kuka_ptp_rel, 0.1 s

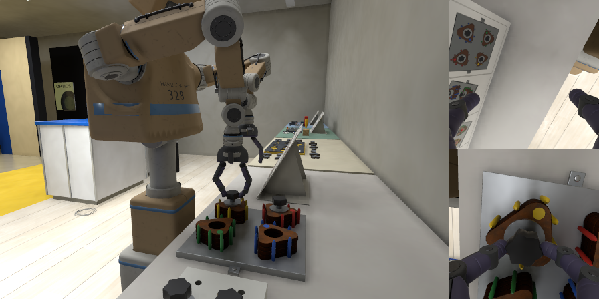R joints 108 -5 -133 111 -43 3 -166, 295 -96 92, 0 0 -100, 100 10 0, 34, tips 0 -25 146, 0 25 146. L joints 105 21 -118 129 -64 -3 -143, 277 185 135, 0 0 -100, -92 -40 0, 102, tips 0 60 146, 0 -59 147. Torso joints 619. Base. Camera 484 -810 352, -28 94 -17, 96 29 0

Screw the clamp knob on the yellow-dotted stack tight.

R: PTP_REL {A1 -0.06, A2 0.10, A3 0.16, A4 0.07, A5 -0.16, A6 -0.05, A7 0.96}
R: GRIP(17.3)
R: SET_thumb({thumb_x 0.0, thumb_y 2.5, thumb_z -1.3})
R: SET_index({index_x 0.0, index_y -3.2, index_z -2.0})
